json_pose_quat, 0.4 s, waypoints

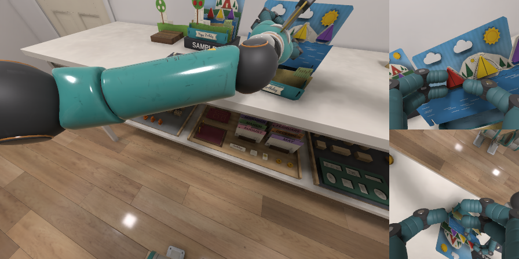R 436 -215 275, 0 0 -100, -48 88 0, 17, tips 0 -18 129, 12 16 131, -12 16 131. L 619 -57 129, 96 -27 0, -24 -86 -44, 18, tips 0 20 129, 12 -15 130, -12 -15 131. Base. Head 18 50. Camera 181 24 219, 61 20 -77, 31 -95 0
{"right": {"position": [0.436, -0.215, 0.275], "rotation": [0.000, 0.246, -0.969, 0.002], "gripper": 0.017, "thumb": [0.000, -0.018, 0.129], "index": [0.012, 0.016, 0.131], "middle": [-0.012, 0.016, 0.131]}, "left": {"position": [0.619, -0.057, 0.129], "rotation": [0.066, -0.659, 0.252, -0.705], "gripper": 0.018, "thumb": [0.000, 0.020, 0.129], "index": [0.012, -0.015, 0.130], "middle": [-0.012, -0.015, 0.131]}, "base": [0.000, 0.000, 0.000], "head": [0.318, 0.874]}

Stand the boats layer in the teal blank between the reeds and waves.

{"right": {"thumb": [0.000, -0.017, 0.130], "index": [0.012, 0.017, 0.131], "middle": [-0.012, 0.016, 0.130]}, "left": {"position": [0.619, -0.058, 0.106], "rotation": [0.063, -0.662, 0.251, -0.703], "gripper": 0.016, "thumb": [0.000, 0.018, 0.129], "index": [0.012, -0.014, 0.130], "middle": [-0.012, -0.014, 0.131]}}
